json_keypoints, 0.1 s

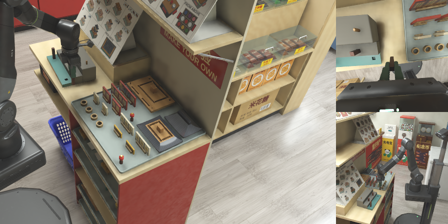R 466 114 112, 0 -1 -100, -24 -97 1, 12. Base. Camera -240 -1009 1179, 57 44 -69, 70 -70 12
{"arm": {"points": [466.5, 115.6, 231.8, 470.3, 129.8, 111.7, 462.7, 99.0, 112.0]}, "base": [0.0, 0.0, 0.000]}

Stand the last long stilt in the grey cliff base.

{"arm": {"points": [474.7, 165.9, 232.2, 477.1, 175.3, 112.2, 472.1, 156.0, 112.2]}}
